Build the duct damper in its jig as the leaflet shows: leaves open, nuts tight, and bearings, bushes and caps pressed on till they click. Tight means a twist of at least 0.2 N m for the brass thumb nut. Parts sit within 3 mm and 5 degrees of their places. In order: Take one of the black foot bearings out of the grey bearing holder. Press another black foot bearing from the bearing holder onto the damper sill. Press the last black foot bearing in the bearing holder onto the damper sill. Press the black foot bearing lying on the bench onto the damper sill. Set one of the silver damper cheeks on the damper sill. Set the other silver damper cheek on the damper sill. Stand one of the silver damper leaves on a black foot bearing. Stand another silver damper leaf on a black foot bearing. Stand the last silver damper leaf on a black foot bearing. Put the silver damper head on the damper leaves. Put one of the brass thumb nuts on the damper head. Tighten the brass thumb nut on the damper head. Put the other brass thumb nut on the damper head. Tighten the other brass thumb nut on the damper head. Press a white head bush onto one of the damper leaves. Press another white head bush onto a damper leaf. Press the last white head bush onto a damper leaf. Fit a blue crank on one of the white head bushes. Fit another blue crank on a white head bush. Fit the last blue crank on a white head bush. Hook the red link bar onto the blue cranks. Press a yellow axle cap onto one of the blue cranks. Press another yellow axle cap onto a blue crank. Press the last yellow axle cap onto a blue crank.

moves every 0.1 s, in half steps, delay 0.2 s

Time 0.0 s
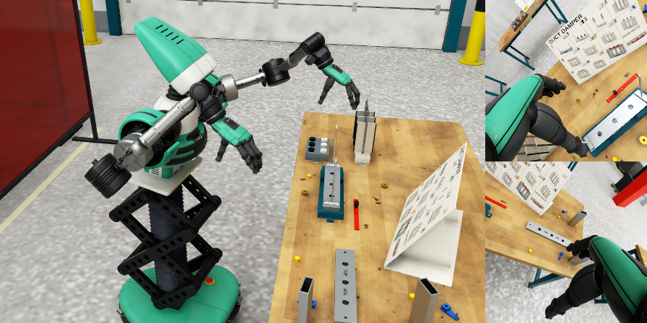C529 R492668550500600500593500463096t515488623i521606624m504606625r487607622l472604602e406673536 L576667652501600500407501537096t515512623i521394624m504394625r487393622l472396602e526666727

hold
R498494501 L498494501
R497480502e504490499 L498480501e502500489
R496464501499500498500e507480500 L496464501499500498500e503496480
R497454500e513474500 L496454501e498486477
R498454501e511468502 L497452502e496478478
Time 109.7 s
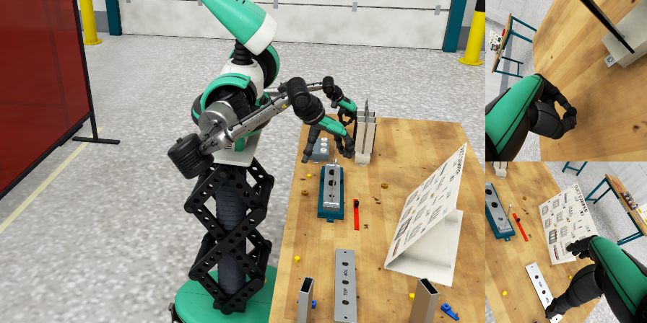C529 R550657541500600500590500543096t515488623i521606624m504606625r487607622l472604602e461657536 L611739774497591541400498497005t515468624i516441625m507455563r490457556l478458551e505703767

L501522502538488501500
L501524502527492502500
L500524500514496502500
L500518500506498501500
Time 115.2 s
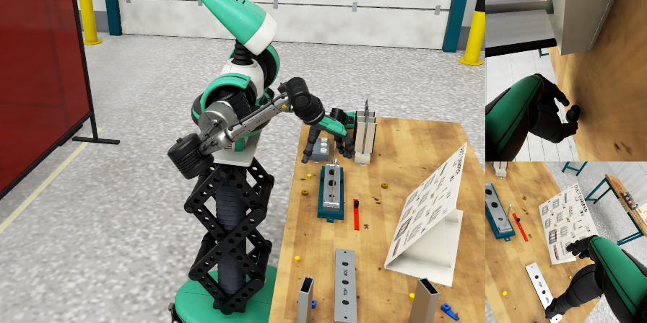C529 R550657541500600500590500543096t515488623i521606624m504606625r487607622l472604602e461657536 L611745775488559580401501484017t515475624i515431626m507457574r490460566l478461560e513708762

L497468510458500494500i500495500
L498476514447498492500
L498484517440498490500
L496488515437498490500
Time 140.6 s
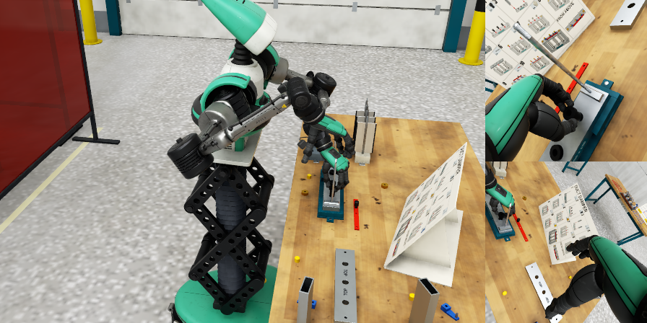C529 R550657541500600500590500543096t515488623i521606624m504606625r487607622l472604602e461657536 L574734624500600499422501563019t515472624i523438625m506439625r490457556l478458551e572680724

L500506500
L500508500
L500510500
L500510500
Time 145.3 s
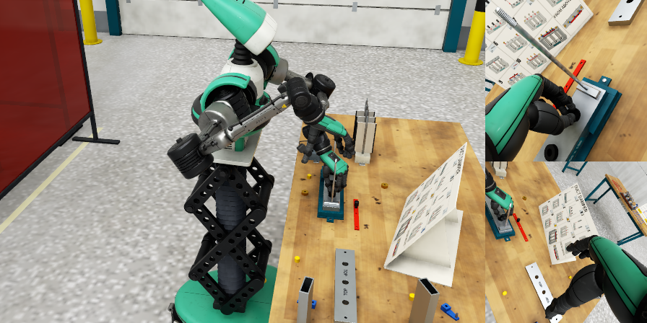C529 R550657541500600500590500543096t515488623i521606624m504606625r487607622l472604602e461657536 L574737624500600499422501563000t515461624i524447625m506448625r490460566l478461560e571683724

L501528502t501495498i499502499m500502499r500500499l501500499
L504530502t501495498i499502499r500500497l501500497
L504532502r500500498l501500498
L504530502t501496499m500501500l500500499
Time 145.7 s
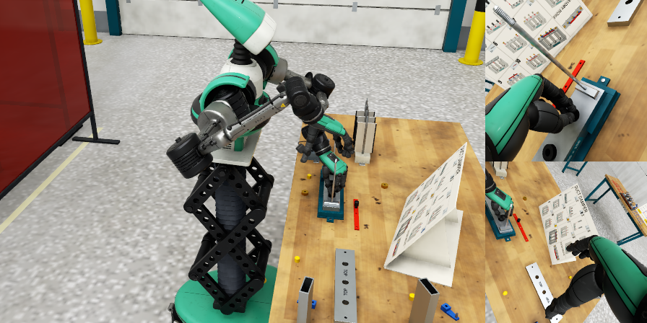C529 R549657541501600500590500543096t515488623i521606624m504606625r487607622l472604602e461657536 L573738624500600498423501563000t514460624i523450625m506450625r490460565l479461559e571682724

L504526502t501499500i500497500m500497500r500500501l500500501
L504516502t501502501i501495501m500495501r500500502l500500502
L504504502t501503501i501494501m500494501
L504496502502498499500t501503501i501495501
L501490502t501503500i500496500m500497500
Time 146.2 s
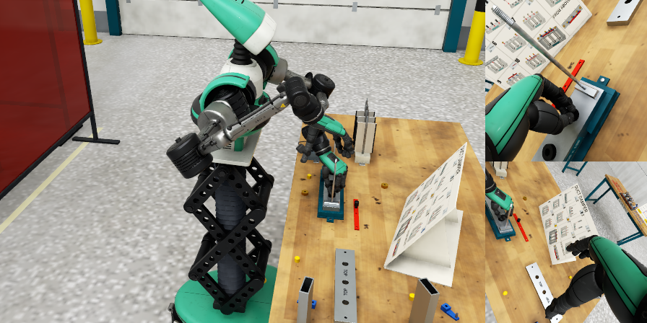C529 R550657541500600500590500543096t515488623i521606624m504606625r487607622l472604602e461657536 L574738624500600499423501563000t514460624i523447625m506447625r490460566l479461559e571682724

L500488500i500498500m500499500
Li499500500
Lt500499500i500501500
Lt500499500
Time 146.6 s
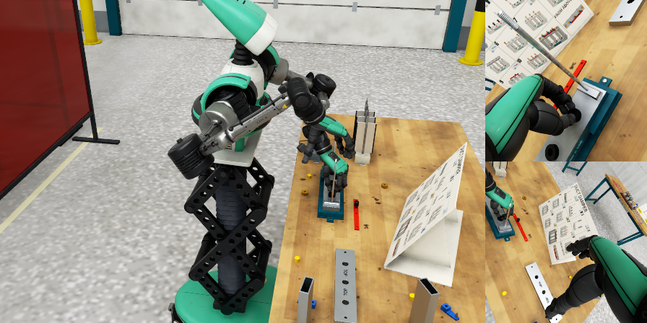C529 R550657541500600500590500543096t515488623i521606624m504606625r487607622l472604602e461657536 L574736624500600499422501563005t515463624i524443625m506443625r490460566l479461559e571682724

hold
hold
Ri501500500r500487501l500497502
Ri502500500m501500500r500460494l502476507
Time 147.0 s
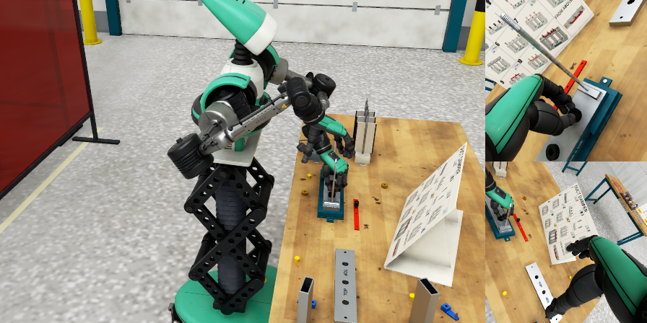C529 R550657541500600500590500543096t515488623i521606624m504606625r487607622l472604602e461657536 L574736624500600499422501563004t515463624i524444625m506443625r490460566l479461559e571682724

Ri502500500m502500500r502440468l506444494
Rm502500500r503451451l507441465
Rr502478455l504465454
Rr501496477l501493469
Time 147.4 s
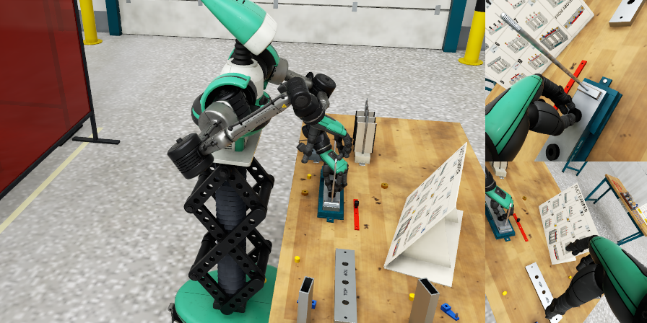C529 R550657541500600500590500543096t515488623i523606624m505606625r488550601l476558604e461657536 L574736624500600499422501563004t515463624i524444625m506443625r490460566l479461559e571682724

Rl500501487
Rt500501500i500497501m500499500r500501497l501501495
R498504494500502500500t500506501i500490501m500493500 L500494503
R496510485500506500500t500511501i500486501m500488500 L501488504
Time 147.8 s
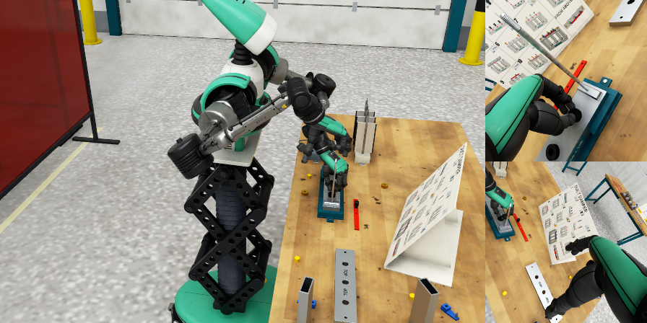C529 R550657541500600500590500543096t515488623i523605624m506606625r490540567l478539562e461657536 L574736624500600499422501563004t515463624i524444625m506443625r490460566l479461559e571682724

R492524469500512500500t500514501i501488500m500488500 L502472513
R487536452500516500500t500512500i501489500m500488500 L502456526500502500500
R483550435500522500500t500512500i500489500m500488500 L503438540e506462541
R480560420500528500500t500513500i500489500m500488500 L504422552e505452554
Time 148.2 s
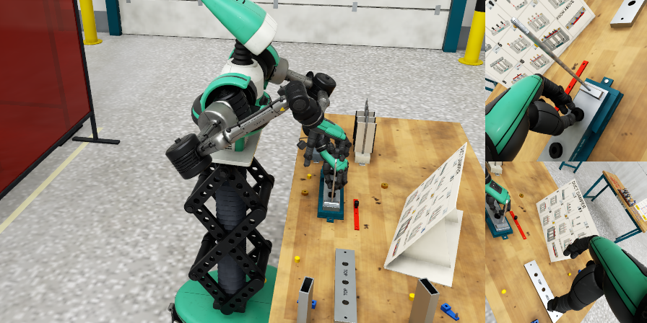C529 R549661536500600500593500537075t515501624i524590626m506593625r490540566l479539560e458659537 L574732626501600499422501563004t515463624i524444625m506443625r490460566l479461559e572679727

R478564411500532500500t500513500i500490500m500488500 L507412562500502500500
R477566410498534501500t500504500i500495500m500495500 L508408567
R477568410497532500500t500502500i500497500m500495500e478512514 L509408568501502502500
R478568411497532500500t500499500m500499500e486514511 L507408570
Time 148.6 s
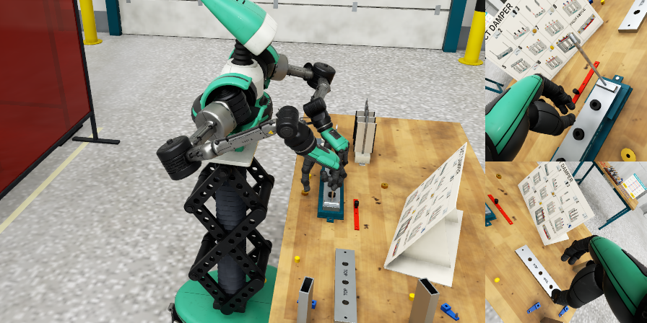C529 R545674518500600501599500517046t515517624i524576626m506578625r490540566l479539560e451661541 L575715637501600499423502564004t515462624i524444625m506443625r490460566l479461560e571669740

R479568408497532500500t501511499i499493499m500494499r500500499l500500498 L507406570501502502500
R479568408497534500500t500502500i500499500m500499500r500500501l500500499 L507406570501504502500
R478570414499532498500t500501500i500501500r500500501 L509408571
R482568423500528500500l500500501 L510408570501502502500
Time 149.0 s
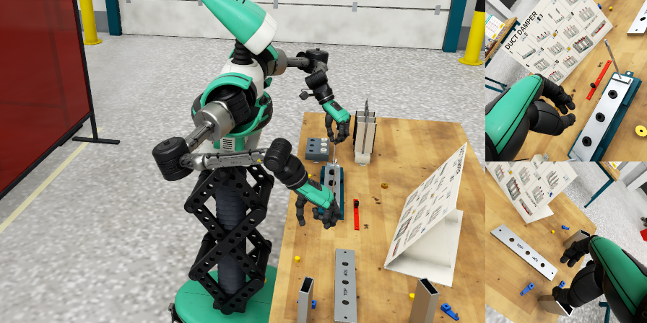C529 R540689499500600500600500493036t516521624i523571625m506574625r490540565l479539559e449663542 L577695652501600499424502565004t515462624i524444625m506443625r490460566l479461560e565659755

R486562438498522501500 L509410571501502502500
R491554454497516500500i500501500 L509414571501502502500
R495542474497510500500 L509426578501504502500
R498528491 L511440587
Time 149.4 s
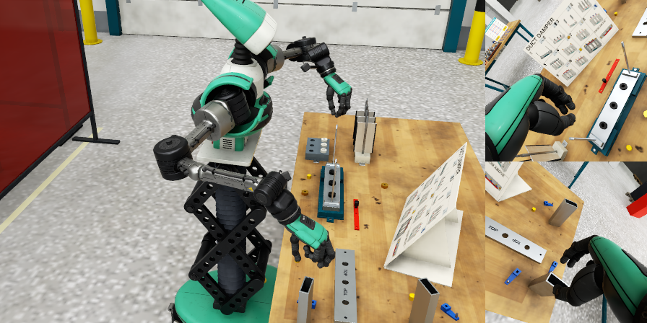C529 R537703483499600501597501474040t515520624i524574625m506575625r490540566l479539560e450662542 L578676667501600499425501566004t515462624i524444625m506443625r490460566l479461560e555652768

R500512500 L511460597
R500502500 L512478606498502501500
Re501510502 L511492612
L513496613501502502500e380494540
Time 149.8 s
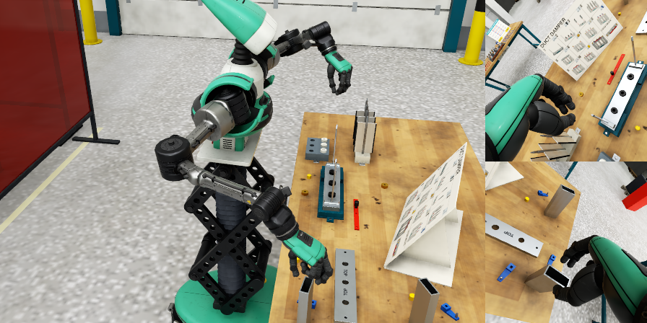C529 R536708481499600500596501471040t515520624i524574625m506575625r490540566l479539560e450663542 L580665686501600500426501567004t515462624i524444625m506443625r490460566l479461560e535649780

L514498615501502502500e393498528
L514500615500502500500
L514498615500502500500
L512502616
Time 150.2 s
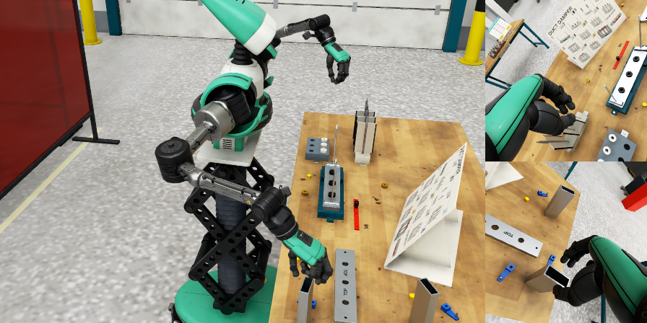C529 R536708481500600500596500471040t515520624i524574625m506575625r490540566l479539560e450664542 L582665711500600499427501569004t515462624i524444625m506443625r490460566l479461560e511648787

L513500613503502500500
L511498612502504499500
L512500599
L510500583
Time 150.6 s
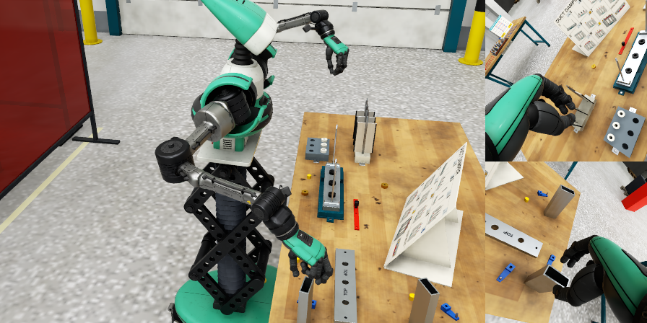C529 R536708481500600500596500471040t515520624i524574625m506575625r490540566l479539560e450664542 L585665735500600500428500570004t515462624i524444625m506443625r490460566l479461560e498648787

L506500558
L505500536
R500500500 L503500518
hold
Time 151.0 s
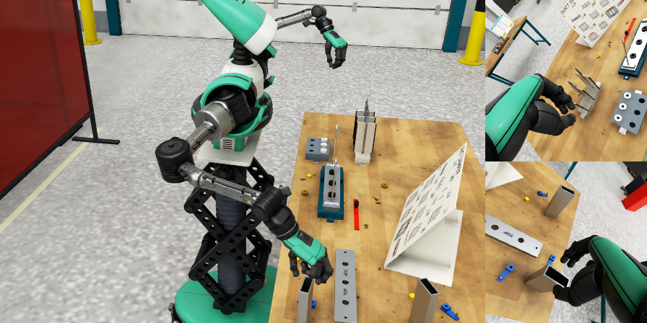C529 R536708481500600500596500471040t515520624i524574625m506575625r490540566l479539560e450664542 L586665752500600499429501570004t515462624i524444625m506443625r490460566l479461560e496648786

hold
R500504500499504498500
R499510498500506497500
R499524498500506497500
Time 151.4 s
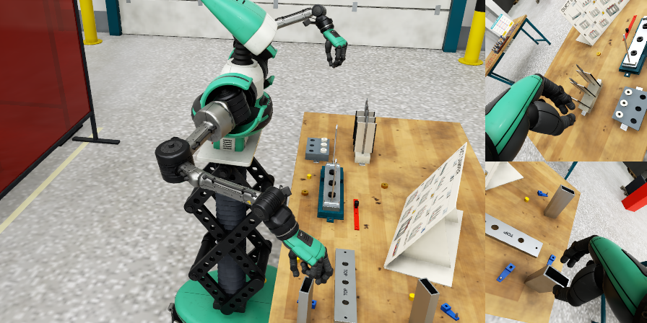C529 R536709481500600500595500470040t515520624i524574625m506575625r490540566l479539560e450664542 L586665753500600500429500570004t515462624i524444625m506443625r490460566l479461560e496648786

R500536497500506497500
R499540498
R500536500500502500500
R500526500
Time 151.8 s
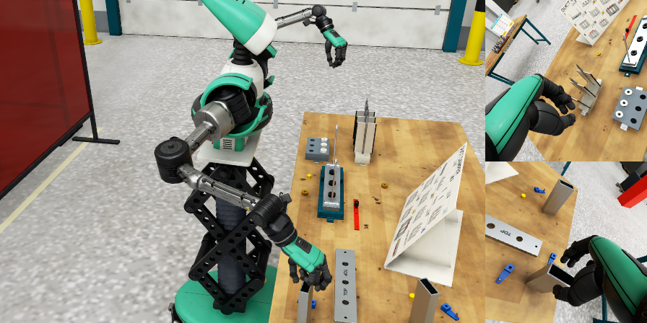C529 R536715480502600500594499467040t515520624i524574625m506575625r490540566l479539560e449665542 L586665753500600500429500570004t515462624i524444625m506443625r490460566l479461560e496648786

R500514500
hold
hold
Rt500503500i500497500m500497500
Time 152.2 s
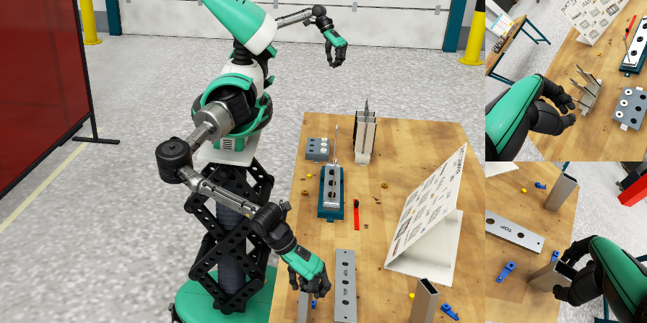C529 R536719480501600500594499466040t515520624i524574625m506575625r490540566l479539560e450665542 L586665753500600500429500570004t515462624i524444625m506443625r490460566l479461560e496648786

R500500500t500505500i500495500m500495500
Ri500495500m500495500
Rt499504500i500495500m500495500
Rt499504500i500495500m500495500
Rt500504500i500495500m500495500
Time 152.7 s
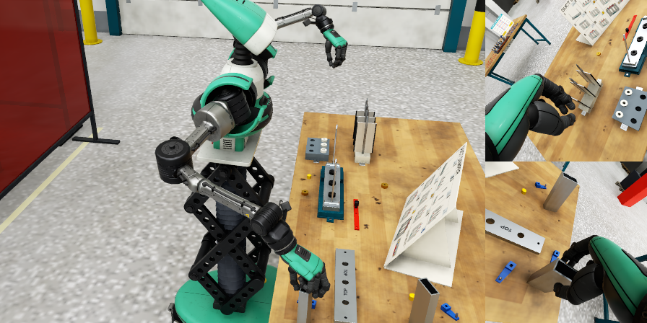C529 R536719480501600500594499466030t516524624i524569625m506570625r490540566l479539560e450665542 L586665753500600500429500570004t515462624i524444625m506443625r490460566l479461560e496648786

Rt500504500i500495500m500495500
Rt500504500i500494500m500495500
Rt500503499i500498499m500499499
Rt501509497i499497498m500497498r500500498l500500498
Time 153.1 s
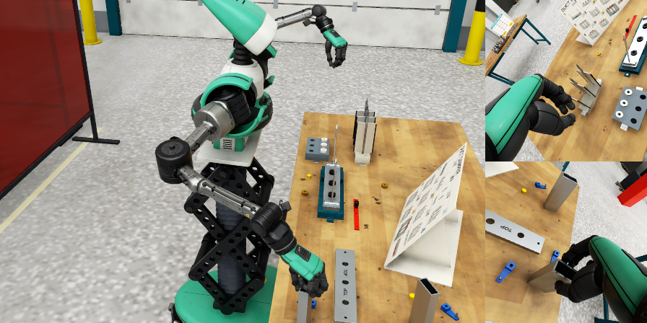C529 R536719480501600500594499466022t515527625i524564626m506564626r490540566l479539560e450665542 L586665753500600500429500570004t515462624i524444625m506443625r490460566l479461560e496648786

Rt501515496i499495498m500495498r500500497l501500497
Rt501515496i499493498m500494498r500500497
Ri499492498m500493497r500500497l501501497
Rr500500497
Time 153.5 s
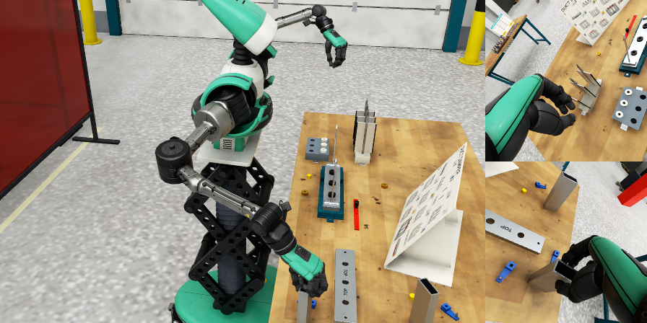C529 R536719480501600500594499466020t515529624i524564625m506564625r490540564l479539557e450665542 L586665753500600500429500570004t515462624i524444625m506443625r490460566l479461560e496648786

Rr500500497l500500498
Rr500500497l500500498
hold
Rr500501497l500501498
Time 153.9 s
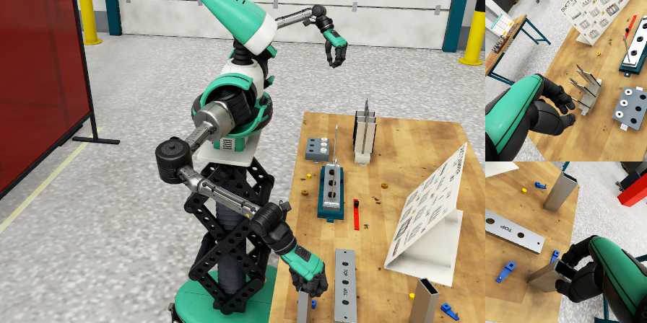C529 R536719480501600500594499466019t515529624i524564625m507564625r490540561l479540555e450665542 L586665753500600500429500570004t515462624i524444625m506443625r490460566l479461560e496648786

hold
R500498500
Rr500501498l500501498
hold
hold
